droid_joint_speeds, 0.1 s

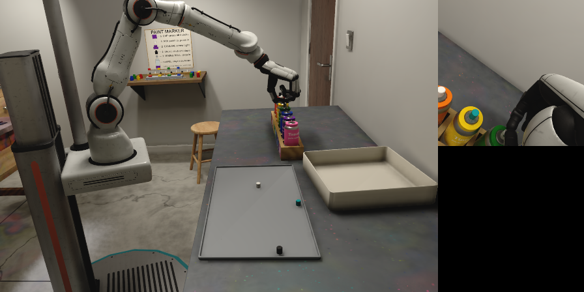R joints -7 22 95 -46 34 45, 764 32 149, 9 -3 -100, 94 -34 9, 0, tips 24 56 155, 27 75 157, 9 62 105, -14 57 94, -31 55 84. Torso joints 481. Base. Camera 142 -1244 517, 23 90 -36, 96 -27 -6

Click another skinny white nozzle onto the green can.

[0.00, 0.06, 0.05, -0.08, -0.09, 0.15, 1.00, 0.009, 0.035, -0.025, 0.010, -0.043, -0.027, -0.002, 0.003, -0.010, 0.000, 0.006, -0.011, 0.003, 0.005, -0.011, 0.000, 0.000, 0.000, 0.00]
